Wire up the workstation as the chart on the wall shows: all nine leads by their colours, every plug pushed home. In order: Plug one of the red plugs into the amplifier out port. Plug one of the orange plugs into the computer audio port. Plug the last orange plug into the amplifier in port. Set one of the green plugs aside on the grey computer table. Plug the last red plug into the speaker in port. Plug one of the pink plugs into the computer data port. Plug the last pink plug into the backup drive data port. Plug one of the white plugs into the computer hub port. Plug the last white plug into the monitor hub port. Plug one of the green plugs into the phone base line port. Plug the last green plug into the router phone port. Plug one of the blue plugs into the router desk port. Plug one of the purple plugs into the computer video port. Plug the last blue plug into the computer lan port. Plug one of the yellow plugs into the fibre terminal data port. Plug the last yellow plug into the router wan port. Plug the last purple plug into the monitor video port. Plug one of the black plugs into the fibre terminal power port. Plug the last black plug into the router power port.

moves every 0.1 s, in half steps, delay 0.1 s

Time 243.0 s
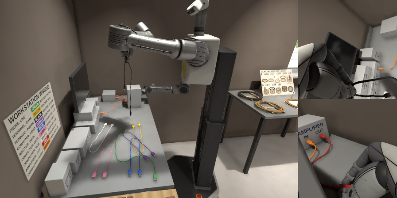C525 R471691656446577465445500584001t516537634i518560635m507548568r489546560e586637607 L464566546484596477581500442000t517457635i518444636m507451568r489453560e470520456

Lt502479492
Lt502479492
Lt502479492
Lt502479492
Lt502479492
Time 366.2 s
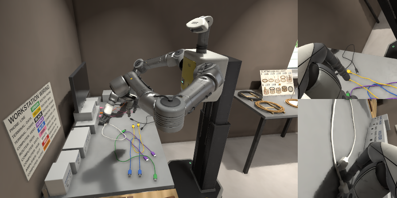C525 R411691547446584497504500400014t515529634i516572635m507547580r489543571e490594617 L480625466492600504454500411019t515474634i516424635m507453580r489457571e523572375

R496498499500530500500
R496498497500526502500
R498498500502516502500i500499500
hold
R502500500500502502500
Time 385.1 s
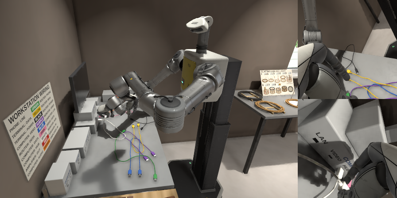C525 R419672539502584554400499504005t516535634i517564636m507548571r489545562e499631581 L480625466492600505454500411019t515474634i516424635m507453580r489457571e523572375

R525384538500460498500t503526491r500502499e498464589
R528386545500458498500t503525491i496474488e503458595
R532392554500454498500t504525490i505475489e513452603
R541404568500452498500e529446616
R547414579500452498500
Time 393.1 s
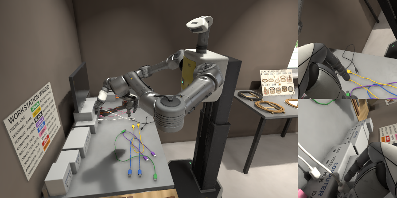C525 R401665553447584491513498401018t515527633i517574635m507547572r489545565e499606621 L480625466492600504454500411019t515474634i516424635m507453580r489457571e523572375

Rm500500503
Rm500500502r500500503
Rm500500502
R502494498m500500502 L501500496500498500500
R506482499m500500502 L489512475500486500500
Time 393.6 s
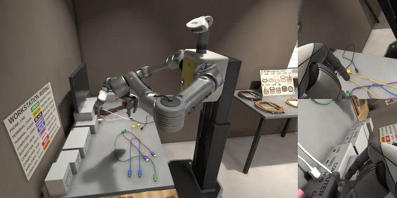C525 R401665553447584491513498401019t515526634i517575635m507547577r489544571e499606621 L480625466492600504455500411019t515474634i516424635m507453580r489457571e523572375

R514466501502498500500m500500502 L473528452500470502500
R526456501504498501500m500500502 L468542430502456502500
R538456502504502501500 L468550418501448504500
R555470501502508500500 L474552417501444506500
R563484501500514500500 L484552421499442506500
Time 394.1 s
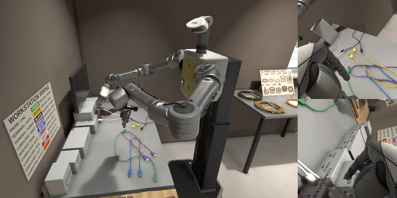C525 R407656554446584494512500401019t515526634i517575635m507547580r489544571e502603627 L472635450490599501489500401019t515474634i516424635m507453580r489457571e534574368

R568492498500518500500 L491552427498442508500
R569496494500522500500 L498552432498444510500
R568498489498526500500 L505552438496444509500
R568498489498528498500 L508552440496444511500
R566498489500530498500 L511550445496444511500
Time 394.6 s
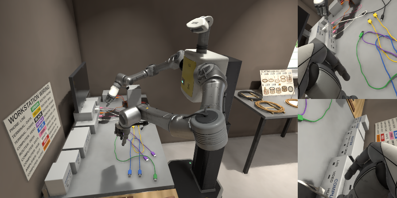C525 R425654553447584504492500400019t515526634i517575635m507547580r489544571e514607636 L470649430485599492541499409019t515474634i516424635m507453580r489457571e552577360

R561498490500530500500 L516550452494444511500
R561500490500530500500 L529552459491444512500
R559500490500532498500 L542550466489444514500
R559498490500532498500 L561548472485444513500
R557498491500530498500 L580548480481444512500
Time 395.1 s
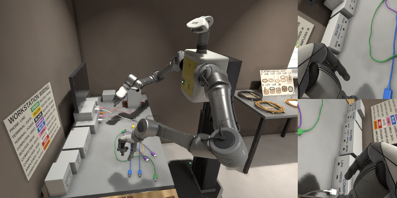C525 R442653551451585519464500407018t515526634i517575635m507547580r489544571e526621634 L477663418484596477581500442019t515474634i516424635m507453580r489457571e571595359

R557500491500530498500 L597546487477446512500
R555502491500530498500 L606542493476448509500
R551500490500528498500 L607538498476452507500e567582553
R547500491500526498500 L600534502477458503500
R538502494500520498500 L579526504479468502500
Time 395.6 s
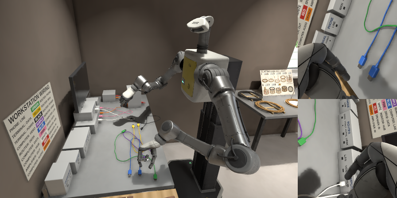C525 R458653549460586531438499421018t515526634i517575635m507547580r489544571e535636624 L506675414494588452599500488019t515474634i516424635m507453580r489457571e596623373

R527502495500514498500 L560520504484476501500
R515502497500508498500 L534510505490486500500
L512502502
hold
hold
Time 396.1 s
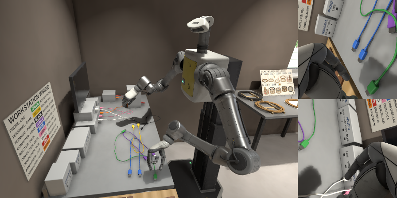C525 R462653548463587533433500426018t515526634i517575635m507547580r489544571e536639621 L514678414499584445600501499019t515474634i516424635m507453580r489457571e600629378

hold
hold
hold
R502500502
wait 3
L502526502
L503552505502498498500
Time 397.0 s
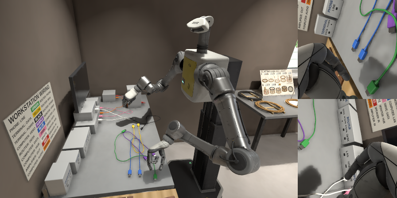C525 R462654548463587533433500426018t515526634i517575635m507547580r489544571e536639621 L514678414499584445600500499019t515474634i516424635m507453580r489457571e600629378

L504552503e502512511
L502542502e499506506
L500532500
L502522500
L504510501
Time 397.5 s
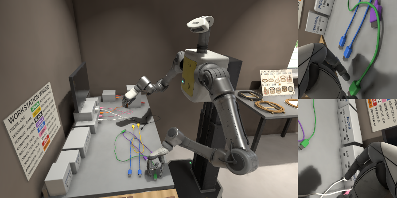C525 R462654548463587533433500426018t515526634i517575635m507547580r489544571e536639621 L514690414501584446600499500019t515474634i516424635m507453580r489457571e601632381

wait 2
Li500501500
Lt500499500i500502500
Lt501496500i500505500
Li500506500
Lt501496500i501506500
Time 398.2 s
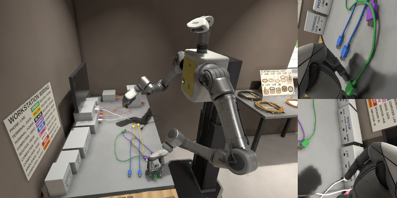C525 R462654548463587533433500426018t515526634i517575635m507547580r489544571e537639621 L514691415500584446600500500016t515471634i516426636m507453580r489457571e601632382

Lt501497501i501507500
Lt501497500i501507499
Lt501496500i501508499
Lt501495500i501507500
Lt500499500i500503500
